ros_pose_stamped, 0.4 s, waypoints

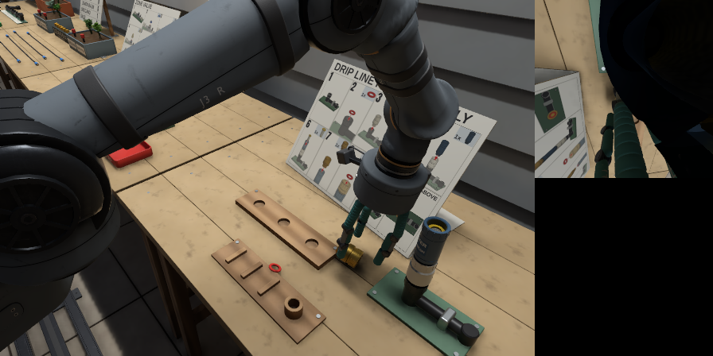R 527 -299 53, 0 14 -99, -90 -43 -7, 64. Base. Camera 45 -420 557, 67 46 -59, 55 -83 -2
pose: {position: {x: 0.5268, y: -0.2992, z: 0.0527}, orientation: {x: -0.844, y: 0.531, z: 0.037, w: 0.063}}
gripper: {position: 0.0637}
base: {forward: 0.0000, left: 0.0000, turn_left: 0.000}

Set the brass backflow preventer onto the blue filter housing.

pose: {position: {x: 0.5263, y: -0.2967, z: 0.0265}, orientation: {x: -0.846, y: 0.528, z: 0.036, w: 0.063}}
base: {forward: 0.0001, left: 0.0002, turn_left: 0.000}
